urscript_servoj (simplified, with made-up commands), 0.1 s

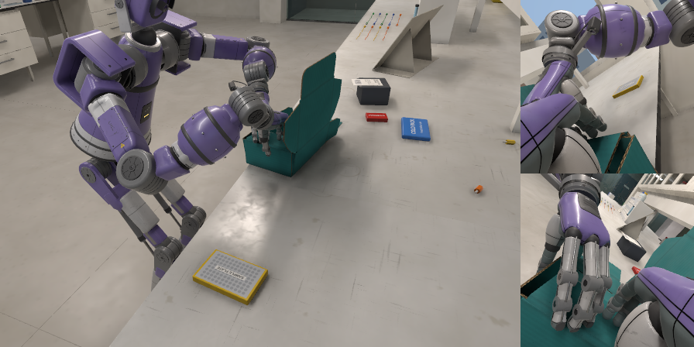R joints 78 33 -33 98 86 -81 -33, 522 -69 991, 4 20 -98, 21 96 21, 55, tips 15 12 124, 21 82 126, 4 83 126, -12 82 122. L joints 100 50 -82 125 63 -33 17, 447 -20 975, 16 -36 -92, -39 83 -39, 96, tips 15 12 123, 21 -106 124, 5 -107 125, -12 -105 122. Torso joints 412. Base. Camera 807 -912 1479, -31 78 -55, 94 35 -2
right: servoj([1.3687, 0.5841, -0.5830, 1.7136, 1.5035, -1.4138, -0.5728])
right: rq_move(108)
right: set_thumb([0.015, 0.012, 0.124])
right: set_index([0.021, 0.082, 0.126])
right: set_middle([0.004, 0.083, 0.126])
right: set_ring([-0.012, 0.082, 0.122])
left: servoj([1.7489, 0.8699, -1.4333, 2.1844, 1.0969, -0.5748, 0.3010])
left: rq_move(0)
left: set_thumb([0.015, 0.012, 0.123])
left: set_index([0.021, -0.106, 0.124])
left: set_middle([0.005, -0.107, 0.125])
left: set_ring([-0.012, -0.105, 0.122])
set_torso([0.412])
set_base([0.000, 0.000, 0.0000])

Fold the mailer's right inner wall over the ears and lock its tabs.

right: servoj([1.3686, 0.5841, -0.5837, 1.7118, 1.5029, -1.4151, -0.5729])
right: rq_move(113)
right: set_middle([0.005, 0.079, 0.126])
left: servoj([1.7496, 0.8696, -1.4334, 2.1835, 1.0982, -0.5749, 0.3004])
left: set_thumb([0.015, 0.011, 0.123])
left: set_middle([0.004, -0.106, 0.125])
left: set_ring([-0.012, -0.106, 0.122])
set_base([0.000, 0.000, -0.0001])
